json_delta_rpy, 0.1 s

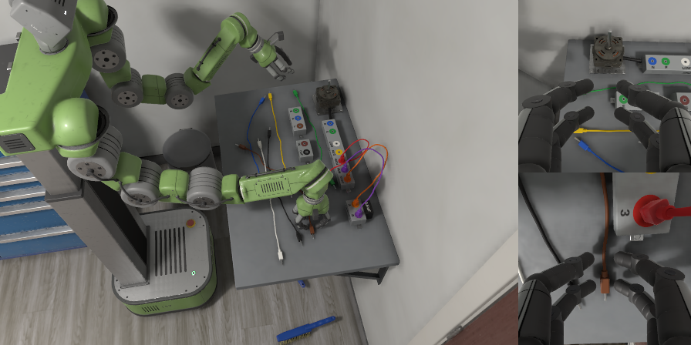R 622 -275 24, -1 0 -100, 100 -3 -1, 21, tips 18 -19 147, 18 19 147, -18 19 147, -18 -19 147. L 633 236 193, 62 -1 -79, 0 -100 1, 24, tips 18 20 146, 18 -20 146, -18 -20 147, -18 20 147. Base. Camera 440 -899 1246, 3 56 -82, 99 -14 -6

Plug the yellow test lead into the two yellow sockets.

{"right": {"position": {"x": 0.3, "y": 0.0, "z": -3.7}}}
